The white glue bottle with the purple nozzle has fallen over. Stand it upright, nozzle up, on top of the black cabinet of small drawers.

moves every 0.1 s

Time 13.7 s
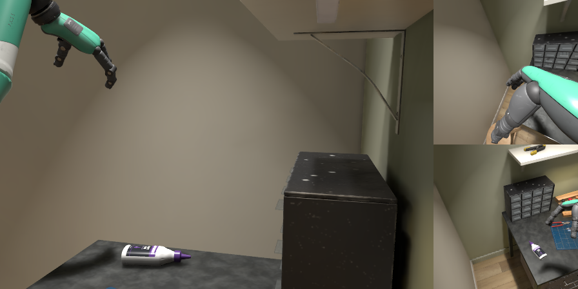C508 R413488519480569570595530498119t521486652i530630654m506630655

hold
R501502499500500499500t500506501i500494501m500494500
R503506497500499497500t500511501i500489501m500488500
R505513495499497494500t500511501i500488501m500488500
R507521492499496492500t500512500i500489500m500488500
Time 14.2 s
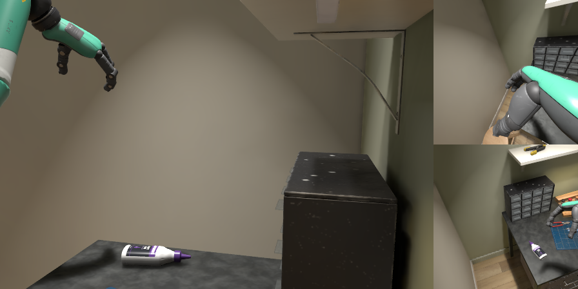C508 R415493517482570569597524500100t522497653i530618655m506619654

R509525491499495489500t500504501i500499500m500499500
R509526491498493486500t500516501i500491501m500495500
R508526491497491485500t500503500i500497500m500496500
R508525491496491485500t500508500i500495500m500496500
R509524492496491485500t501518499i500489500m500492500
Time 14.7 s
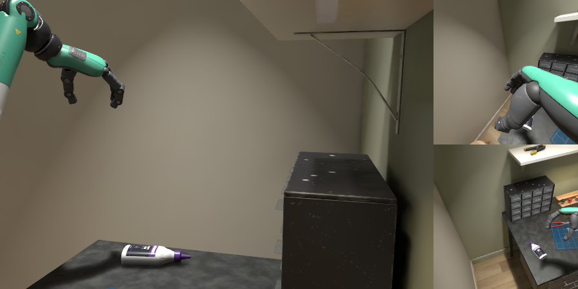C508 R420507512492578563599498515082t522509654i530610655m506612655

R509523492496491486500t500499500i500501500m500499500
R508524492496491486500t500493499i500503499
R508524493495490486500
R509524493495490486500
R509524492495490487500
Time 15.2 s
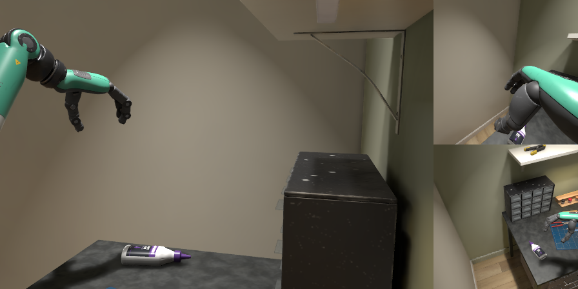C508 R425521507503584554590474535085t521505653i530611654m506611655

R508524492494489488500
R508524493493489488500
R509525494493489488500
R509525494493489488500
R509525494493489489500
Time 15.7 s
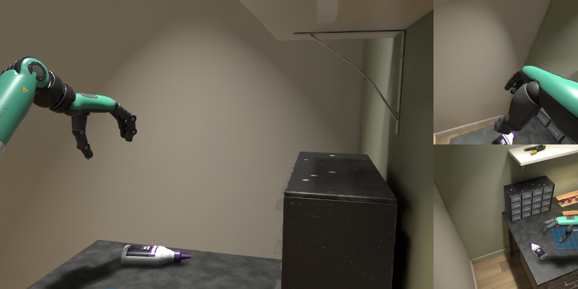C508 R430535503513589544572461557086t521505653i530611654m506611655

R508525494492489490500
R509525494492488490500
R508525494492488490500
R509525495491488491500
R509525495490488491500
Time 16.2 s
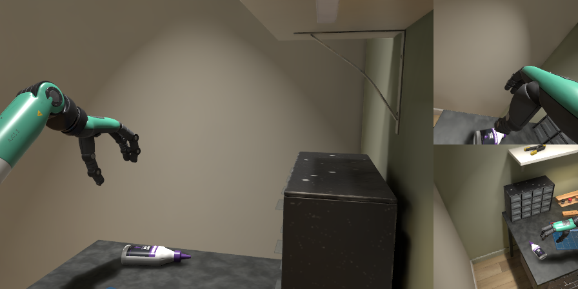C508 R436549500522592532549461578086t521505653i530611654m506611654

R509524496490488492500
R508525496490488492500
R509525497490488492500
R509526497490488493500
R510526497489488494500
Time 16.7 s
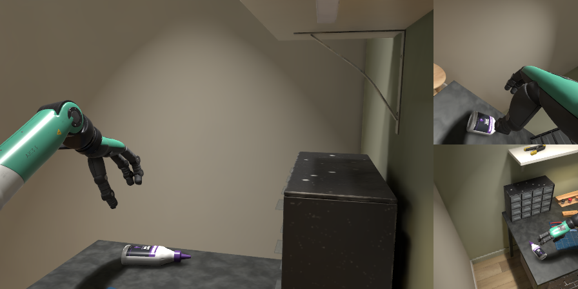C508 R441564497530593520523473593086t521505653i530611654m506611654

R510527497489488495500
R511531498489489495500
R513536499490490496500
R513535500493493497500
R512530500496498499500
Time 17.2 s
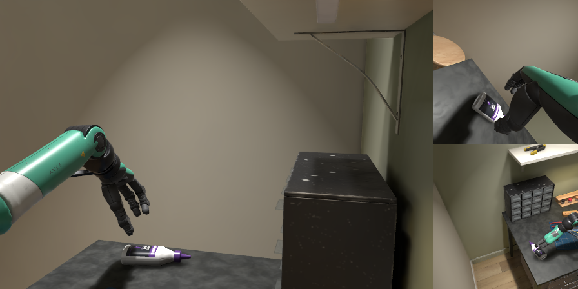C508 R448582496535593509505489599086t521505653i530611654m506611655

R508522500499500500500
R505513500
R502507500
hold
hold
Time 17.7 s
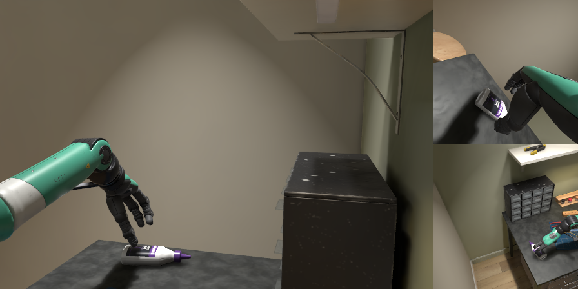C508 R450587496535593508505489599086t521505653i530611654m506611655

hold
hold
R502502504
R505505508
R509514509
R511524508t500504500i500496500m500497500
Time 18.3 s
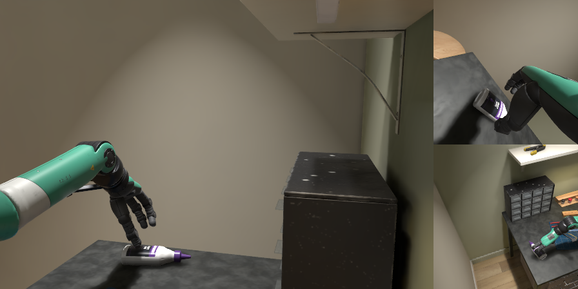C508 R452591499535593508505489599086t521505653i530611654m506611654

R511528507t500506500i500494500m500495500
R510527504t500506500i500494500m500495500
R509523502t500505500i500494500m500495500
R507517501t500505500i500494500m500495500
R504512501t500505500i500495500m500495500
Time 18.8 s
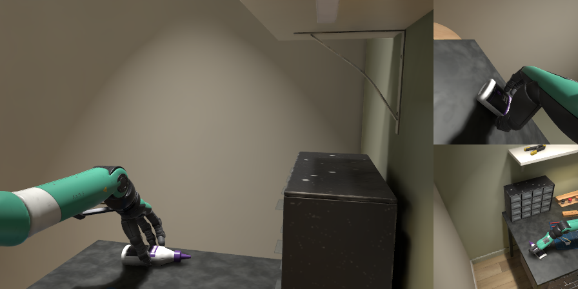C508 R457604501534594508505489599071t522512653i530603654m506604655

R502507501t500504500i500495500m500495500
R501503500t500504500i500495500m500495500
Rt500504500i500495500m500495500
Rt500499500i500501500m500495500
Rt500503500i500499500m500499500
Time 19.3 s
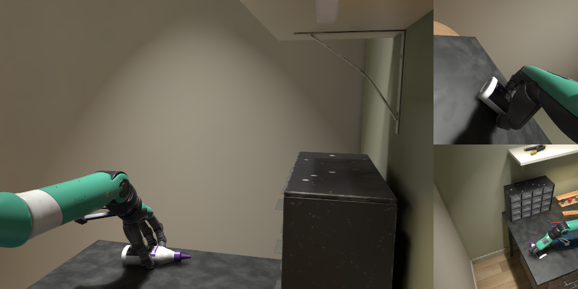C508 R458606501535593508505489599062t522515653i530598654m506597655

Rt500510499i500495499m500498499
Rt501518498i500489499m500497499
Rt501518498i500489499m500495499
Rt501519498i500488499m500493499
Ri500488499m500492499
Ri500488499
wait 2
R500495500
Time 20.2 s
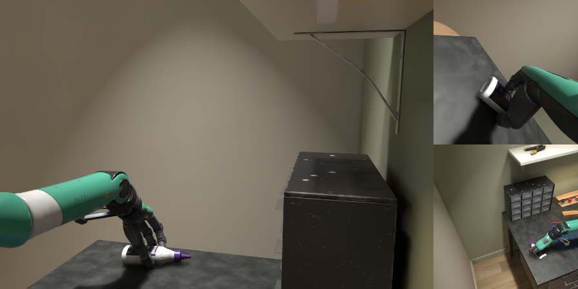C508 R458606501535593508505489599056t522519653i530595655m506596655

R500488500
R502476500500501499500
R503466499499501498500
R506457497499501495500
R509452496498501491500
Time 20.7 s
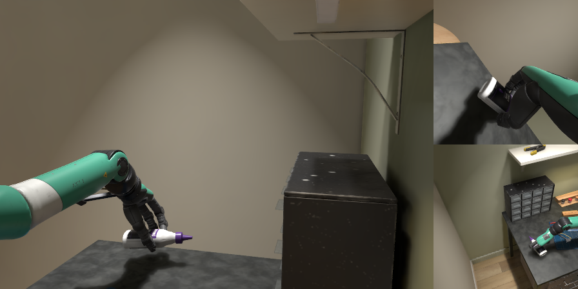C508 R460592501539592507506489599056t522519653i530595655m506596655

R510454495497502487500
R512459495496503484500
R514463494496503483500
R515464494496503482500
R516466493496503482500
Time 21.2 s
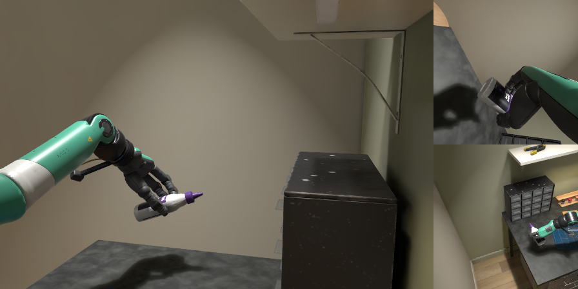C508 R468569497563577500508494599056t522519653i530595655m506596655

R517467492496503482500
R519469492496503481500
R520470492496503481500
R521472491496503482500
R522473491496503482500
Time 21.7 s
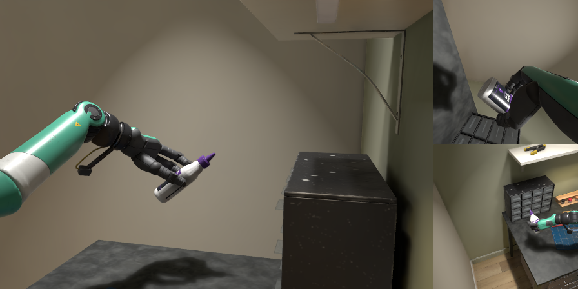C508 R480551492586551491512497599056t522519653i530595655m506596655

R524473490496503482500
R525474490496503482500
R526475490496503482500
R526477490496502482500
R527478489496502482500
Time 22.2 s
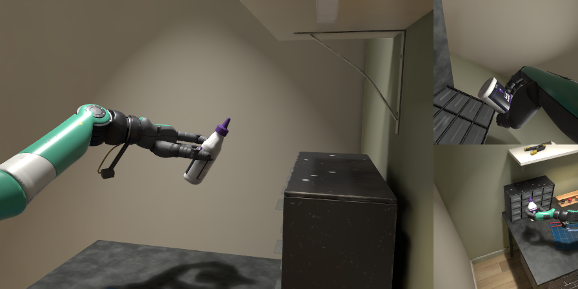C508 R494536486597518483517500599056t522519653i530595655m506596655

R528478489496503482500
R530479489496503482500
R531480489496503482500
R533480488497502482500
R534480488497502483500
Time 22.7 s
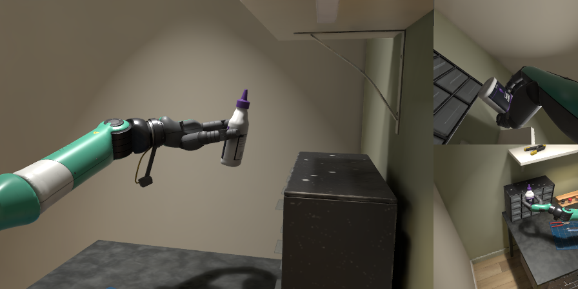C508 R512523480596483478522500597056t522519653i530595655m506596655

R537480487497502486500
R538480487497502489500
R534484488498501494500
R527487492499500497500
R518491495
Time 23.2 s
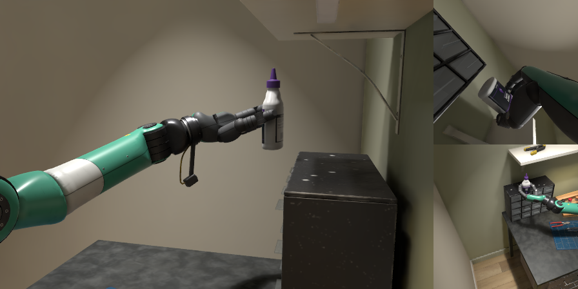C508 R530513473591466476525500597056t522519653i530595655m506596655

R511496496
R505498498
hold
hold
R504499499
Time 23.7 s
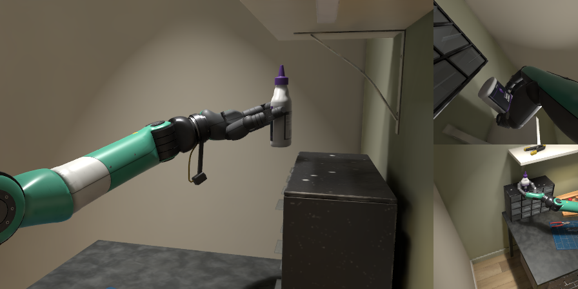C508 R533512472591466477525500597056t522519653i530595655m506596655

R509499497
R517499495500500501500
R524499494500500502500
R528500493
R528501493499500501500
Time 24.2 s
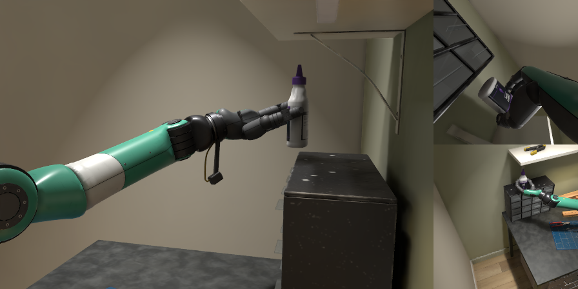C508 R544512470591467476525500597056t522519653i530595655m506596655

R526503493499500501500
R523506494500500501500
R519508495
R514509496
R509510497
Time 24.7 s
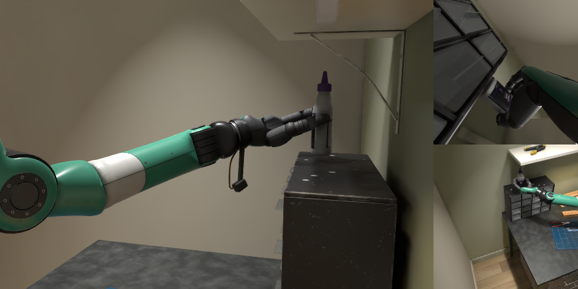C508 R555515467592468476525501597056t522519653i530595655m506596655

R504509499
R501507500
R501503500
R501501500
hold
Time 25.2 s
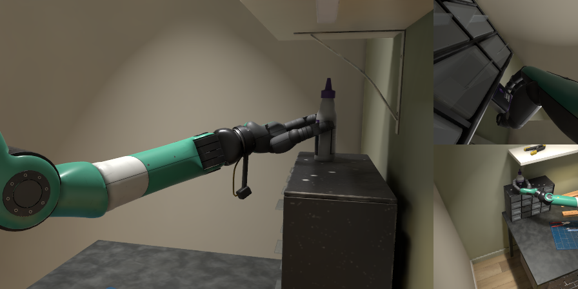C508 R557518466592468476525501597056t522519653i530595655m506596655

hold
Rt500509499i499494499m500497499
Rt501500500i501500500m500499500
R499501500t500499500i500501500m500501500
Rt500499500i500502500m500502500
Rt500499500i500502500m500503500
Rt500499500i500503500m500503500
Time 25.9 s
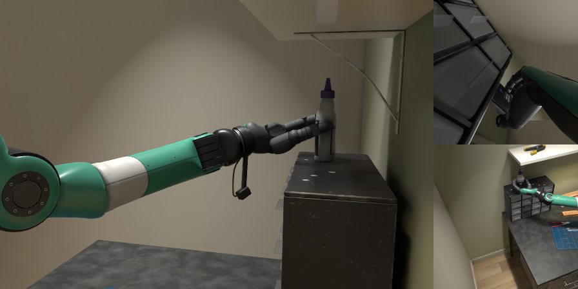C508 R556519466592468476525501597062t522515653i530598655m506598655

Rt500494500i500509500m500507500
Rt500494500i500507500
Rt500496500
Rt499500500
R498499500t500497500i500504500m500505500
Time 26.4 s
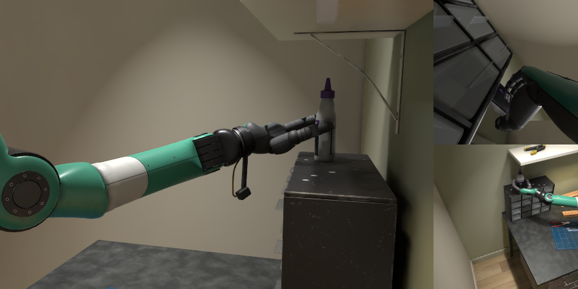C508 R556519466592468477525501597075t522510653i530605655m506605655

R494499501t500491500i500510500m500510500
R487499504t500485500i500515500m500515500
R479498506m500512500
R470497508
R462496509
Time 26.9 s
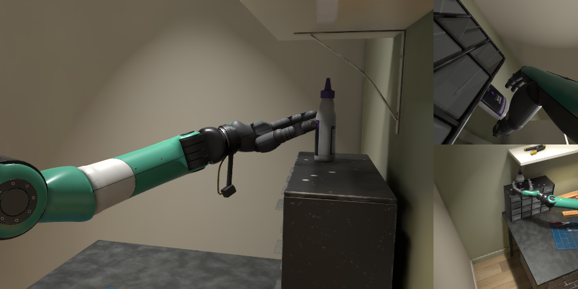C508 R547518469592468477525502597105t521495653i530620655m506620655

R457495511
R454495512
R456495511
R462496509
R471497507
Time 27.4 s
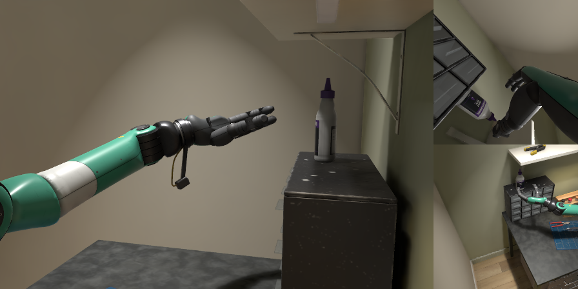C508 R523516475592468477525502597106t521495653i530621655m506621655

R481497505
R490499503
R496500501
hold
hold
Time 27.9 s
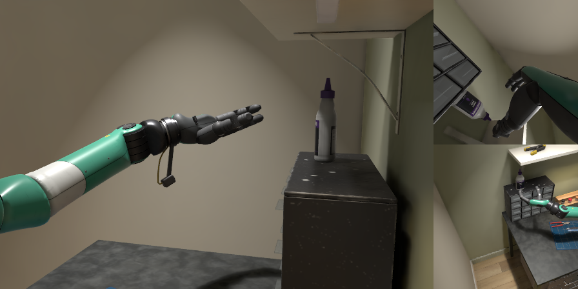C508 R518515476592468477525501597106t521495653i530621655m506621655

hold
hold
hold
hold
hold
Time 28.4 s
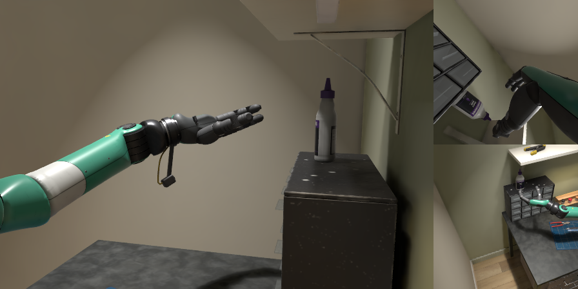C508 R518515476592468476525501597106t521495653i530621655m506621655

hold
hold
hold
hold
hold
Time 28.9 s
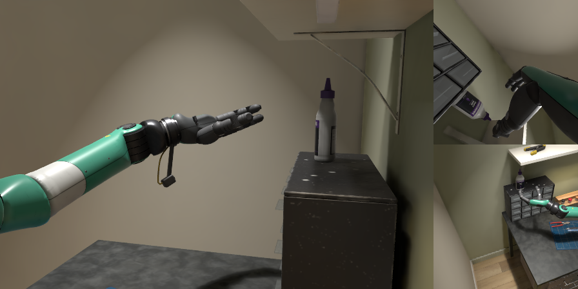C508 R518515476592468476525501597106t521495653i530621655m506621655

done
